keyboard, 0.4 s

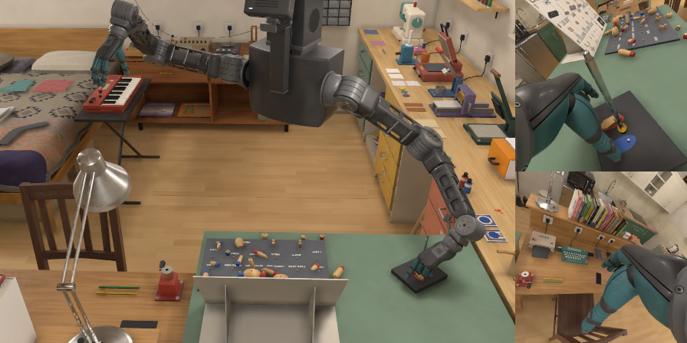R -488 577 1558, 0 100 0, -52 0 -85, 96, tips 15 -12 123, 21 106 124, 4 106 125, -13 107 122. L 549 1131 1205, -10 97 20, 90 0 44, 71, tips 15 12 123, 15 -104 124, 6 -44 74, -10 -40 66. Base. Camera 1186, 0 52 85, 100 0 0

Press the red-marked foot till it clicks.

L> d5 r10 w2 i1 e8 l2 x22 thumb 0 -14 2 index 0 16 2
